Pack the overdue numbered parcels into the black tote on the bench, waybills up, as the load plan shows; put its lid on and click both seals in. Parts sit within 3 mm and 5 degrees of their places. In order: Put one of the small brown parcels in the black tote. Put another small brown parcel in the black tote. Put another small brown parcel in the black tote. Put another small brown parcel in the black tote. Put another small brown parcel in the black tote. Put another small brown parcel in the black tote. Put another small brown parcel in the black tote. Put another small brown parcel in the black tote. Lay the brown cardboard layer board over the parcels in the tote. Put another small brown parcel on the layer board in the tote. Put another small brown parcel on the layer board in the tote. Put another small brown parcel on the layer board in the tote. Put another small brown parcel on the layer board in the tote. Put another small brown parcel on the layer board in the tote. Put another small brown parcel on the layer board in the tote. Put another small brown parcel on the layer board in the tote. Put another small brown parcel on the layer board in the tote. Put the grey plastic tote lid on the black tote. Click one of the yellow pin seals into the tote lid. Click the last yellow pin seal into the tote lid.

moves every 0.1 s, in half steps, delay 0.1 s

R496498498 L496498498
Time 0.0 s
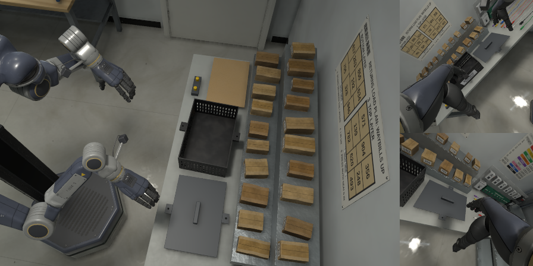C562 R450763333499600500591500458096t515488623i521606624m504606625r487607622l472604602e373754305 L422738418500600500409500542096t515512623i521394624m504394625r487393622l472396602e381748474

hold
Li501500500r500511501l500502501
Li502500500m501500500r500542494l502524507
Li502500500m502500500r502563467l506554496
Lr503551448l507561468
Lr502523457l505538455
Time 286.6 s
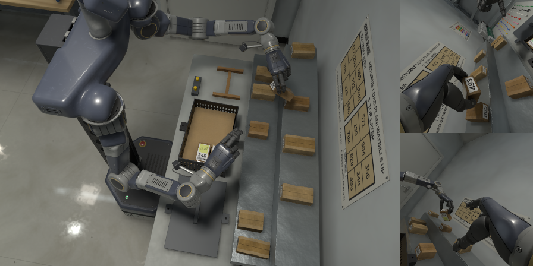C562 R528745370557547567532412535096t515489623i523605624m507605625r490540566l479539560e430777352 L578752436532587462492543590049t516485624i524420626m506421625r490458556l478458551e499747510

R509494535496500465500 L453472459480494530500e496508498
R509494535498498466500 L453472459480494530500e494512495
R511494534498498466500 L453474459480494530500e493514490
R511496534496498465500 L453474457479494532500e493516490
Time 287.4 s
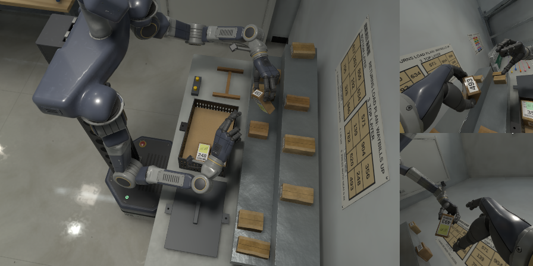C562 R534742385573516567484410540096t515489623i523605624m507605625r490540566l479539560e433778355 L558741416497578437460557572049t515485624i524420626m506421625r490458556l478458551e495753508

R510494531497498468500 L454476460481494529500e487520490
R507496523498500475500 L465482471484496521500
R503498512498500486500 L481490485491498511500
R499498506 L492494494
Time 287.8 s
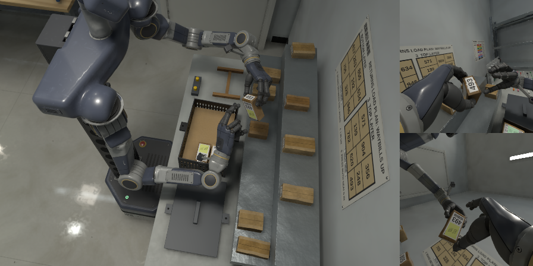C562 R537741392574501567464416541096t515489623i523605624m507605625r490540566l479539560e438777353 L548736408485566427446557562049t515485624i524420626m506421625r490458556l478458551e493757505

hold
L497498501500500500500
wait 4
R496500498
hold
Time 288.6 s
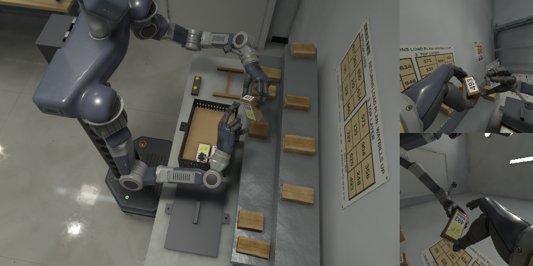C562 R537741392574500568462417542096t515489623i523605624m507605625r490540566l479539560e439777352 L548735407484565426444556561049t515485624i524420626m506421625r490458556l478458551e492757505

hold
hold
R518500519503498499500 Lt499486498i499507499m501507498
R534498537504498500500
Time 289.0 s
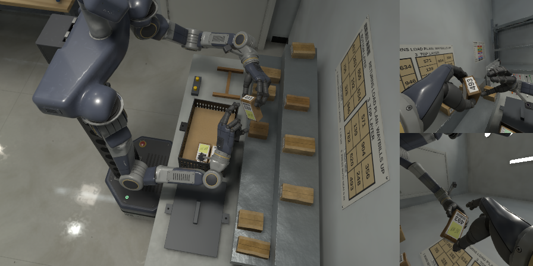C562 R538741392574499568462417541096t515489623i523605624m507605625r490540566l479539560e438777352 L548735407484565426444556561049t515485624i524420626m506421625r490458556l478458551e492757505

R536498538 Lt500487498
R527498527 Li499506499m500507499
R515498515500500500500
R506498507 Lt502487499i500505500
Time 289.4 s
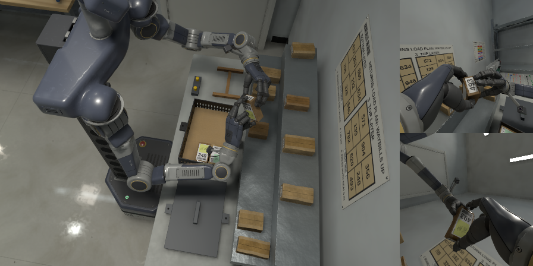C562 R545741400573499568461417539096t515489623i523605624m507605625r490540566l479539560e445775350 L548735407484565426444556561050t514486624i523421625m507421625r490458556l478458551e492757505

R499498502
hold
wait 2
Rt500508501i500493501m500492500
Rm500489500
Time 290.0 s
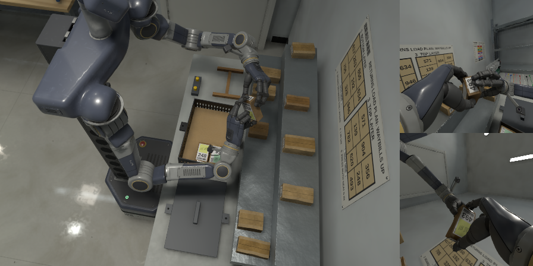C562 R546741400573499568461417539096t515489623i523605624m507605625r490540566l479539560e446775350 L548735407484565426444556561050t515485624i524421626m507421625r490458556l478458551e492757505

Rt500504501i500494500m500495500
Rt500504501i500499500m499500500
Rt500510502i500498501m500498500r500500499l500500499
Rt500515503i500496502m500496501r500500497l501500497
Rt500515503i500493502m500494501
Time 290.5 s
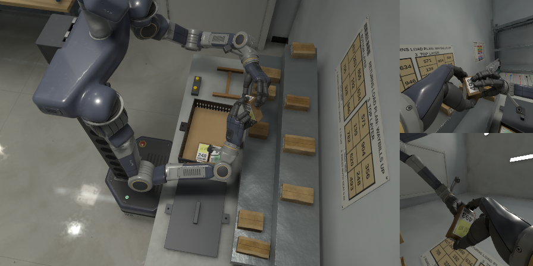C562 R546741400573499568461417539093t515492624i523601625m506600625r490540566l479539559e446775350 L548735407484565426444556561050t515486625i524420626m507421625r490458556l478458551e492757505

Rt500513502r500500497l501501497
Rr500500497l501501497
hold
Rm500494500r500500497l500500498
Lt501494500i499503500m500503500
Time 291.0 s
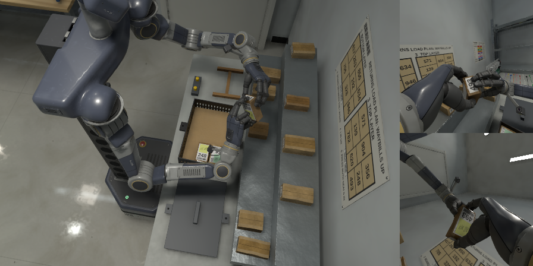C562 R546741400573499568461417539091t515494624i524600625m506600626r491540560l479540554e446775350 L548735407484565426444556561050t515486625i524420626m507421625r490458556l478458551e492757505

Rr500501497l500500498 Lt501500500i500500501m500501500
Lt500501500i500498500m500499500
Lt500502500i500497500m500497500
Rr499501498l500501499 Lt500503500i500496500m500496500
Lt500508500i500493500m500492500r500501502l500501501
Lt500515500i500486500m500486500r500503503l500502504
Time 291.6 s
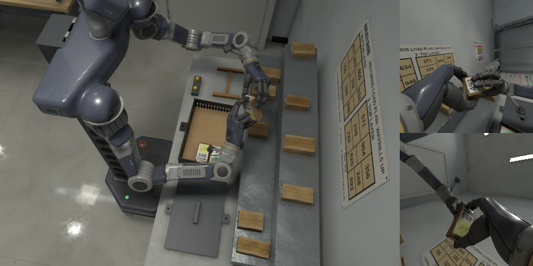C562 R546741400573499568461417539091t515494624i524600625m507600626r490542557l479540552e446775350 L548735407484565426444556561058t515489625i524416626m507417626r490458556l478458551e492757505

Rr500502499l500501499 Li500488499m499488500r500501506l500501503
Lt500507499i500493499r500501504l501501505
Lr500500503l501501504
L504496511r500500502l501501504
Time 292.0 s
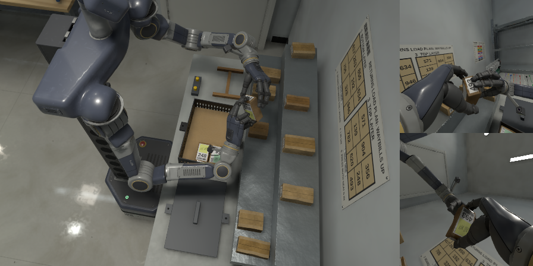C562 R546741400573499568461417539091t515494624i524600625m507600626r490543556l478542551e446775350 L548735407484565426444556561084t515503624i524404625m506404626r490460562l478460556e492757505

L516490527r500500502l500500502
L532482545r500500502
R495500498 L542478558r500500502l500500501
R485506495495500506500 L536488551504502495500r500500502
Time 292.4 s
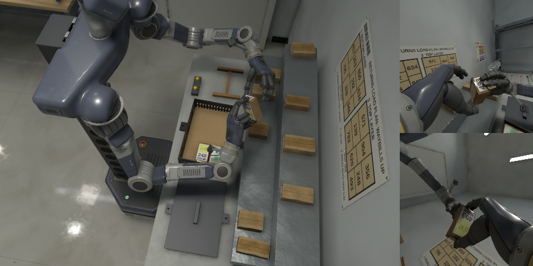C562 R546741400573499568461417539091t515494624i524600625m507600626r490543556l478542551e446775350 L553733414484565426444556561084t515503624i524403625m506403626r490460564l478461559e493756506

R469518497484500517500 L518512528513506486500
R458526496477500522500e457508498 L501532507519510478500e507486508
R454528495475500526500 L494540499520510474500
R455528497474500528500 L495542498520510474500
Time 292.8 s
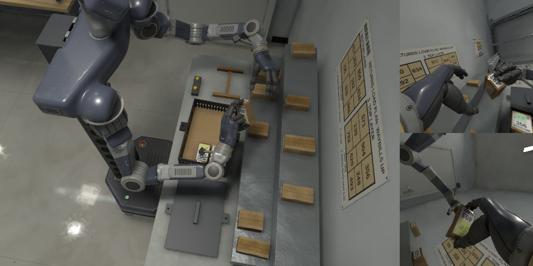C562 R539746399572517567472418550091t515494624i524600625m507600626r490543556l478542551e440776351 L557737420488573433454556569084t515503624i524403625m506403626r490460566l478461560e496752508

R456530500474498528500 L495544496522510475500
R459530499475498526500 L495544496522512475500
R459530499475500526500 L494544495520512474500
R458530501474500528500 L494544495520510474500
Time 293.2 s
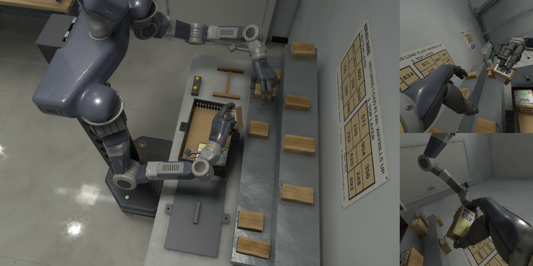C562 R530754399566543562488425565091t515494624i524600625m507600626r490543556l478542551e432778353 L557747420499585447471551581084t515503624i524403625m506403626r490460566l478461560e496752508

R458530501476500529500 L493542497520510474500
R458530501476498529500 L493544497520512474500e500496504
R458530501474498528500 L494544495522512475500
R459532499473500525500e495496487 L494544495522510475500
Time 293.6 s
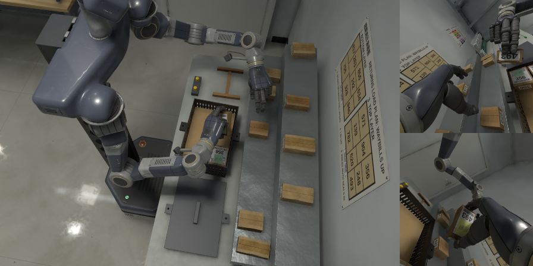C562 R521762399554567551503438578091t515494624i524600625m507600626r490543556l478542551e429778356 L556757419512591460487541590084t515503624i524403625m506403626r490460566l478461560e495752509

R458532501475500526500t501512502i499493501e498496486 L493544497520510474500
R459532499474498528500e502496486 L493544497520510474500
R460532502474498528500e505496485 L493546497521510472500
R459532504475500526500e505494480 L493546497521512472500
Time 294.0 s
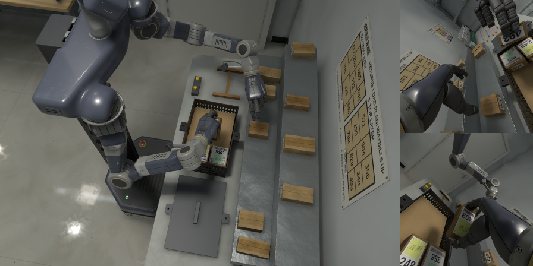C562 R512770398538585536513456589090t515494624i523600625m507600626r490543556l478542551e428778354 L556767419527593474501527596084t515503624i524403625m506403626r490460566l478461560e495753509

R460532502475500526500e507496479 L493546497520512474500
R460532502474500528500 L495548496520510476500
R460532502476498529500 L498550495519510478500
R461536500477500527500 L504554495518508480500
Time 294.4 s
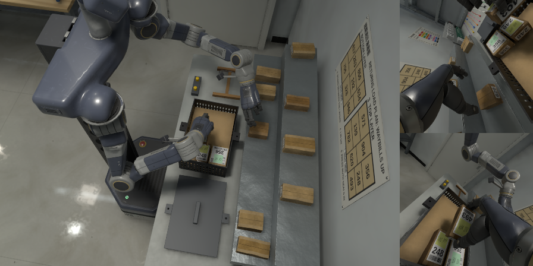C562 R502778398519596518520478595090t516494624i523600625m507600626r490543556l478542551e429777351 L556778419543589485513510599084t515503624i524403625m506403626r490460566l478461560e493754509

R462540501479500523500 L513562495514506484500
R466544502481498518500 L513550495507504490500
R470550500487500514500 L507524499502502495500
R477544498491500509500
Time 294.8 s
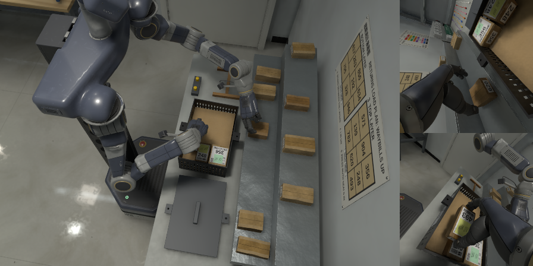C562 R494787397503600503522496598090t516494624i523600625m507600626r490543556l478542551e429777351 L559789418551585490518500598084t515503624i524403625m506403626r490460566l478461560e492757506

R487524501
R493510501
hold
R496500498t499512502
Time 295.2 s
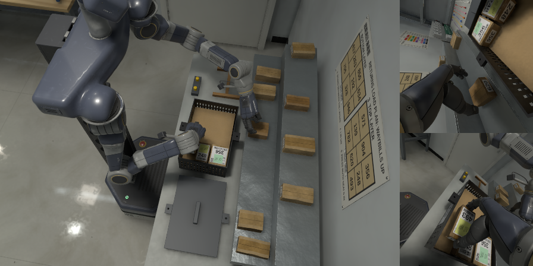C562 R492792397501600501522499598090t516494624i523600625m507600626r490543556l478542551e425779358 L559790418552585490518500598084t515503624i524403625m506403626r490460566l478461560e492757506

hold
hold
R490502498498500499500t500514502i500492502m500493500e490496489
R485508495t500515502e479496488
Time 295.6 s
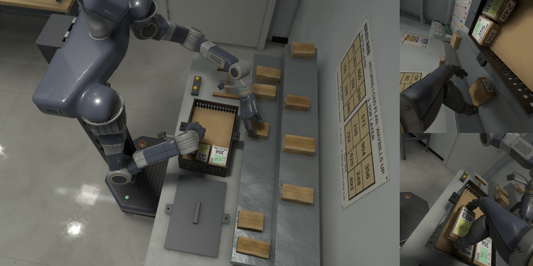C562 R492792397501600501522499598090t515494624i523600625m507600626r490543556l478542551e425779359 L559789418552585490518500598084t515503624i524403625m506403626r490460566l478461560e492757506

R486518496499502497500e478494477
R492530499e481492465
R496536498500500500500e485486456
R498536499e491482452
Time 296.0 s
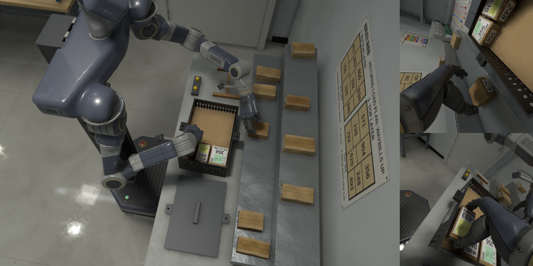C562 R490798396502600499522500597090t515495624i524600626m507600625r490543556l478542551e420778353 L559789418552585490518500598084t515503624i524403625m506403626r490460566l478461560e492757506

R497536501e493482451
R497534501e497484457
R497524501e498488475
R497514501
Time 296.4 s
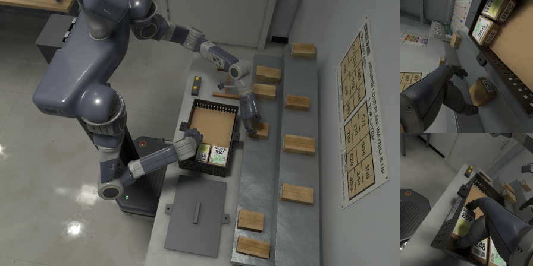C562 R490805396501600499522500598090t515495624i524600626m507600625r490543556l478542551e418774343 L559790418552585490518500598084t515503624i524403625m506403626r490460566l478461560e492757506

hold
R497502501
hold
hold
Rt501511502i499494501m500495500 L504524500
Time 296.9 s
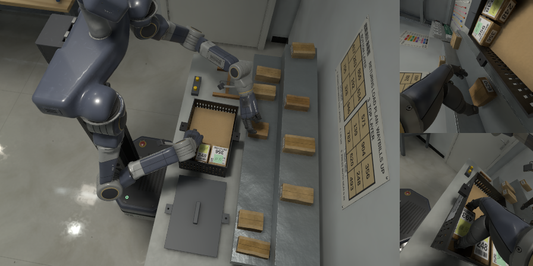C562 R490806396502600500522500597090t514494624i523600626m507599625r490543556l478542551e418773341 L559789418552585490518500598084t515503624i524403625m506403626r490460566l478461560e492757506

Rt500504500i500498500m500498500 L511548500502502501500
Rt500499500i500501500m500501500 L512552499
R500500500497500501500t500498500i500502500m500502500 L510542498500500500500e501504492
R501494503488498503500t500497500m500503500 L505530498
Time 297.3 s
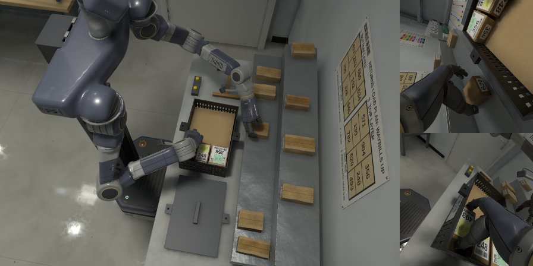C562 R490807396501600500522500597093t514493624i523601625m507600625r490543556l478542551e418773341 L561798418551585491519499598084t515503624i524403625m506403626r490460566l478461560e491759504

R501486507475498506500i500503499m500504500 L504520500
R500482509471500507500t500499499m500503500 L502510501
R500484509470500508500t500499500i500501500r500499502l500499501
R499486508470500508500r500496504l501497503
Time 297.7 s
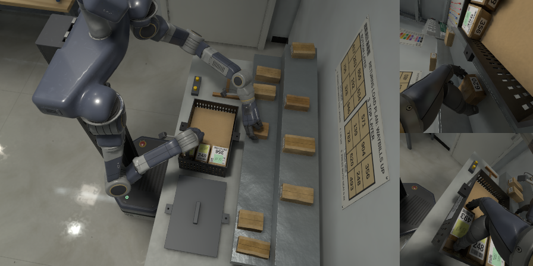C562 R491804396498599485521515597096t514490624i523604624m507604625r490543556l478542551e425776347 L562803417551585490519500598084t515503624i524403625m506403626r490460566l478461560e491759503

R499488508475500506500t501499500i500500501r500499505l501498505
R500492504483500503500r500499503
R498496504r500501504l500500502
R499498502498500499500r500500503l500501503
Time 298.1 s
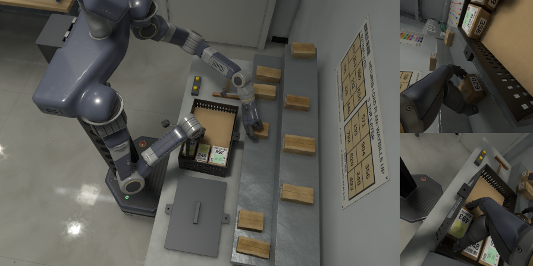C562 R491802397493594468520533592096t515489623i523604625m507605625r490541561l479539555e436776348 L562803418551585490519500598084t515503624i524403625m506403626r490460566l478461560e491759503

Rr500501503l500500503
Rr500500502
hold
R496500498r500499501l500500501 Lt500494501i500504500m500504500
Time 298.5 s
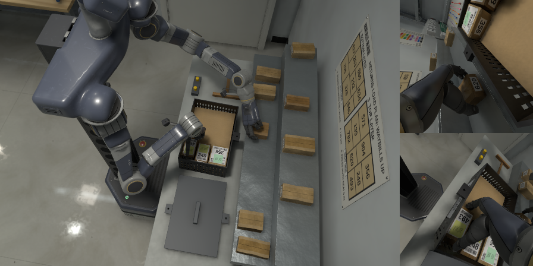C562 R491801397493594467520534592096t515489623i523603625m507605625r490542564l478539558e437776348 L562803418551585490519500598084t515503624i524403625m506403626r490460566l478461560e491759503

R495498491r500499501e493502506 Lt500486501i500512500m500511500
R494498484 Lt500487500i500512500m500512500
R492498479r500499501 Lt500490500i500510500m500511500
R492498479 Lt500499500i499500500m500499499
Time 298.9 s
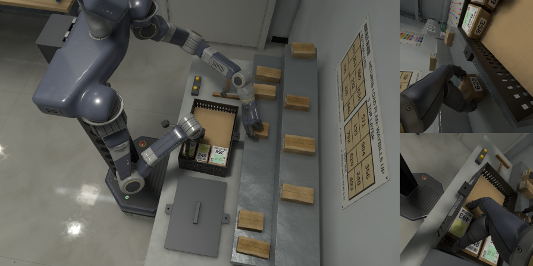C562 R490801395493594467520534592096t515489623i523604625m507605625r490540565l478539559e435776349 L562803418551585490519500598066t515494625i524413625m506412626r490460566l478461560e491759503

R494498484 Lt500492500i499501500m500500499r500500497l501500498
R496500489499500502500 Lt500486500i499503500m500502499
Lt500488500m500505500r500500497l501500497
Lt500486499i500510500m500509499r500500497l501500497
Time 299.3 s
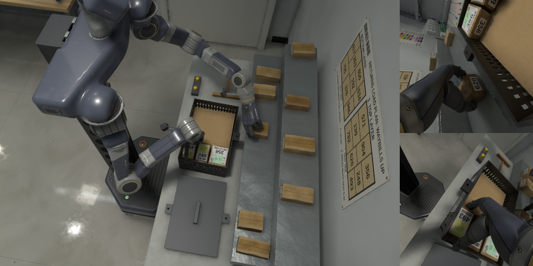C562 R490801392492594467520534592096t515489623i523604625m507605625r490540566l478539559e433776349 L562803418551585490519500598065t515492625i523412625m506411625r490460563l479461558e491759503

Lr500500497
Lr500500497l500500498
Lt501486499i500508500r500500497l500500498
hold
R498498499 L497496501r500499498l500499498
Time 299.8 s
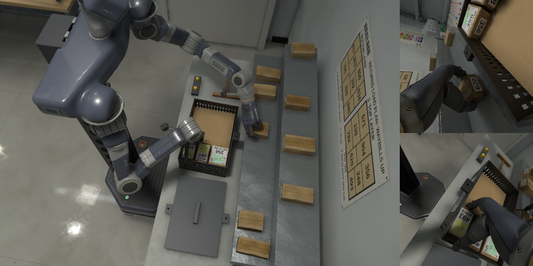C562 R490801392492594466520534592096t515489623i523604625m507605625r490540566l478539559e433776349 L562803418551585490519500598064t515493624i524413625m507413625r490460559l479461554e491759503

R500494504 L496484500
R500486511i501502499 L493466501
R501470512i501501500 L485444500495500502500r500499499l500499499
R506452507501500498500 L476432500491500505500
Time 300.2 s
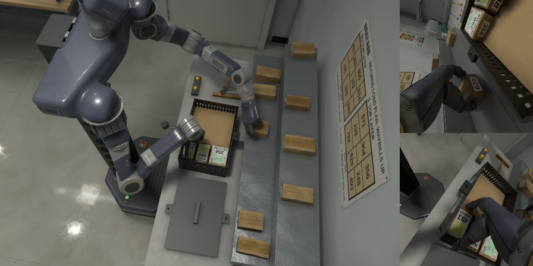C562 R490799393492594466520535592096t515489623i524603625m507605625r490540566l478539559e435776348 L562798418551585490519500598064t515493624i524413625m507413625r490459558l479460553e491759504

R514442504508502497500i500502499 L480454500494500504500
R519440497515504496500 L492480499495500502500r499499499l500499499
R525446489522506495500 L492478494489498506500
R527454484528508495500 L487462490477498512500
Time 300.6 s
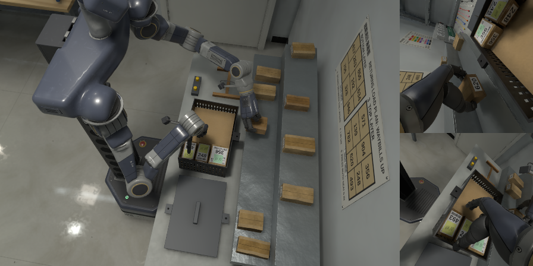C562 R494787394494596474523527594096t515489623i524604625m507605625r490540566l478539559e444773345 L558789417548586485518507598064t515493624i524413625m507413625r490458557l478458551e491758506

R526462481531510494500 L485456489471498516500e489506504
R526466481534510493500 L486460487468498517500
R528468482534510493500 L487462485467498516500
R528468482534510493500 L487464485466498518500
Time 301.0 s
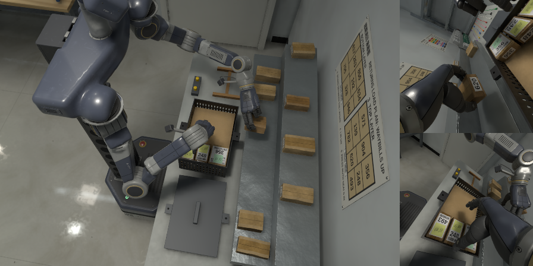C562 R500778391497600499530502595096t515489623i524605624m507605625r490540566l478539559e442773344 L555781414539586467515530594064t515493624i524413625m507413625r490458556l478458551e488760506

R528470482534508493500 L489466486466498518500
R529470480534510493500 L489466486467498516500
R529468480532510492500 L487466485468498517500
R528468482532510492500 L485464485468498518500
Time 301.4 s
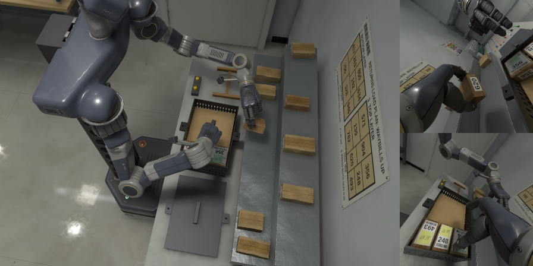C562 R507772388503597524536476590096t515489623i524605624m507605625r490540566l478539559e440774345 L553773410529579446508554584064t515493624i524413625m507413625r490458556l478458551e484764503

R528470482534510493500 L488464484466498518500
R528472482534508493500 L488466484467498516500e483516484
R528470482534510493500 L487468485467498516500e481516485
R527470484534510493500 L487468485467496516500
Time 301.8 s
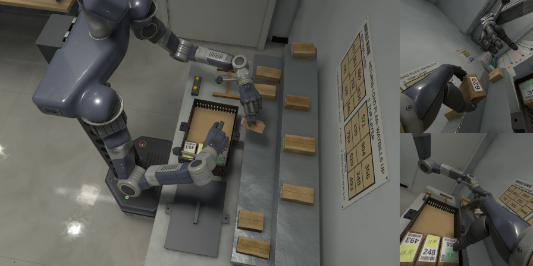C562 R514765385510588547540453578096t515489623i524605624m507605625r490540566l478539559e439775346 L550765405520566428498574568064t515493624i524413625m507413625r490458556l478458551e480768500

R525470483532510492500 L485468485468498518500
R527470484532510492500 L485466485468498518500
R527472484534510493500 L487466485467498516500
R527472484534508493500 L486466483467498516500
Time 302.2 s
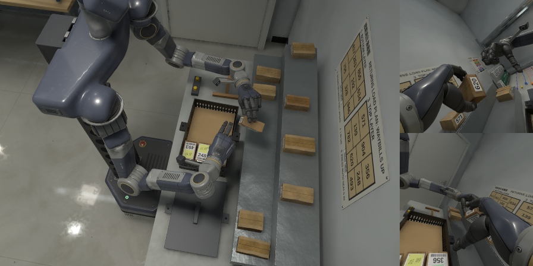C562 R521757382518572567543433561096t515489623i524605624m507605625r490540566l478539559e439775347 L547757402514549414486587547064t515493624i524413625m507413625r490458556l478458551e475772495

R527472484534510493500 L486468483466498518500
R529472484535510491500 L485468485466498518500
R526472485535510491500 L485468485467498516500
R525472487532510492500 L486468483467498516500
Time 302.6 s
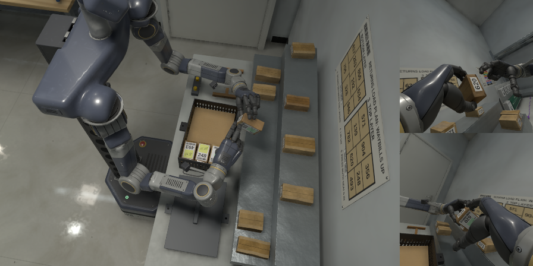C562 R528751378527551581542418538096t515489623i524605624m507605625r490540566l478539559e440776349 L545750397511527404474594523064t515493624i524413625m507413625r490458556l478458551e469776488

R527472488532510492500e504500502 L484468482466498518500
R528472486534510493500 L485470485468496517500t502485499i499507500m499506500r500499499
R526472485532510492500 L491482491483498510500
R522476490529508493500
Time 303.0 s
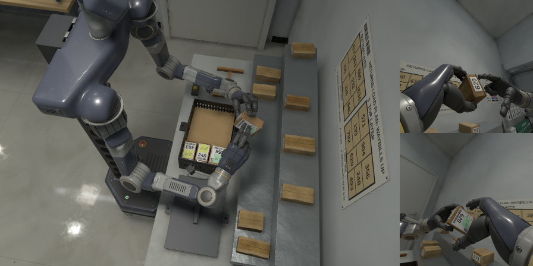C562 R535744375535528589540409513096t515489623i524605624m507605625r490540566l478539559e440776350 L542743393511505401463593501064t516493624i524413625m506413625r490458556l478458551e465778483

R513484495519506497500 L499498502498500499500
R505492498509502500500
R500496500503500499500
hold
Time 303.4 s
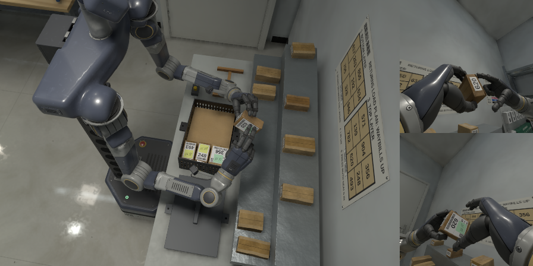C562 R538740374539517591538408500096t515489623i524605624m507605625r490540566l478539559e441776352 L542742393511504401462593500064t516493624i524413625m506413625r490457556l478458551e464778482

hold
R513506534502500501500t500507501i500488501m500492500 Lt500486500
R527512562504498502500t500511501i500485501m500488500
R521510555t500513500i500487500m500488500 Lt499487500i500506500
R510504531t500511500i500489500m500488500 Lm500505500
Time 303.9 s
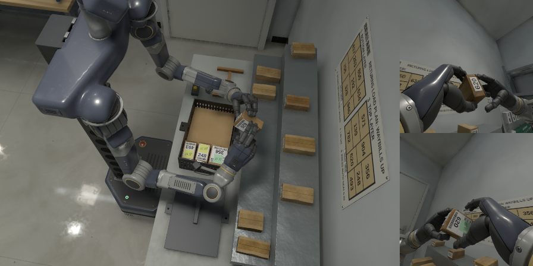C562 R541742380538515591539408499085t515495625i524594626m507598625r490540566l478539559e443776353 L542742393511504401462593500064t516493625i523413625m506413625r490457556l478458551e464778482

R501500513t500511500i500495500m500488500 Lt500488500
Rt500506500i500494500m500495500
Rt500501500i500499500m499500500
Rt500506500i500497500m500498499r500500499
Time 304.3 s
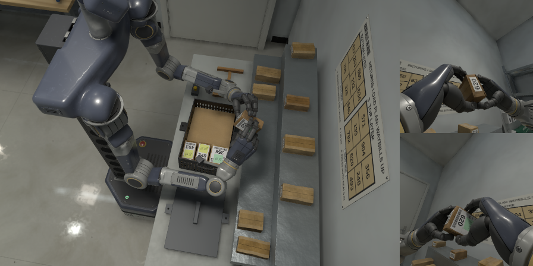C562 R543742384538515591539408499066t515505624i524586625m507586625r490540566l478539559e443777354 L542742393511504401462593500065t515493625i524414625m506413626r490457556l478458551e464778482

R499500502t500511500i500495500m500496499r500500497l501500498 L497498501
Rt501513500i499494500m500494499
Rr500500497l501501497
Rt500513500i499492500m500493500r500500497
Rr500500497l500500498
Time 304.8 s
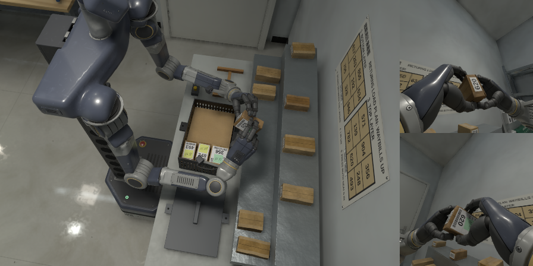C562 R543743384538515591539408499065t515506624i524586625m506586625r490540563l479540557e443777354 L542742393511504401462593500064t515493625i524414625m506413626r490457556l478458551e464778482

Rr500500497l500500498
hold
Ri500493500r500501497l500501498
hold
Rl500501498
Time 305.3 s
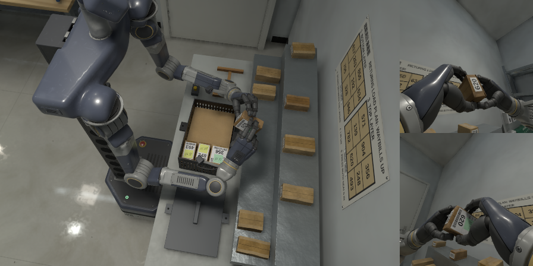C562 R543742384538515591539408499064t515506624i524585625m507586625r491540558l479541553e443777354 L542742393511504401462593500064t515493625i524414625m506413626r490457556l478458551e464778482

Rr499501498l500501498
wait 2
Rt501513500r500502499 Lt501494500i500503500m500502500
Lt500499500i500500501m500501500
Lt500501500i500498500m500498500
Lt500502500i500497500m500497500
Lt500503500i500496499m500496500
